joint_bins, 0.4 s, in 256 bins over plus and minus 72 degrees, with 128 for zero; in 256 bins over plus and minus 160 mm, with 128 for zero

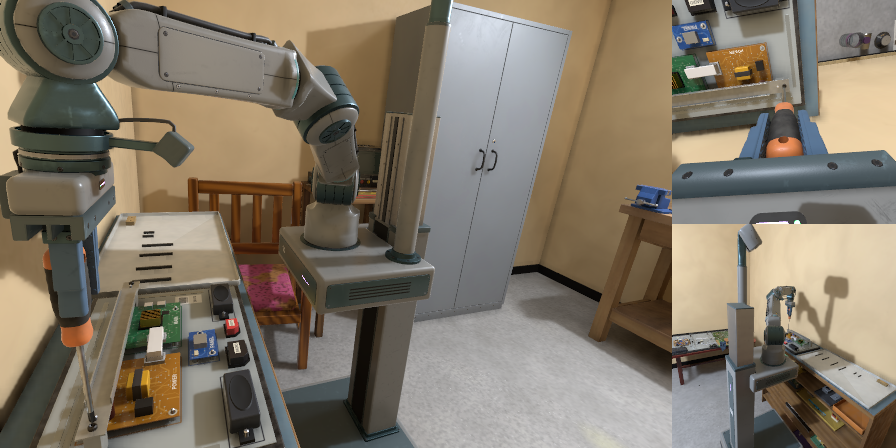R joints -66 59 -58 47 45 90 32, 524 484 229, 3 0 -100, 7 100 0, 31. Torso joints 528. Base. Camera 434 863 417, -39 -87 -30, -92 38 9

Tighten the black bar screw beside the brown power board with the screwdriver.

133 123 143 130 118 124 46 51 127 128 128 128
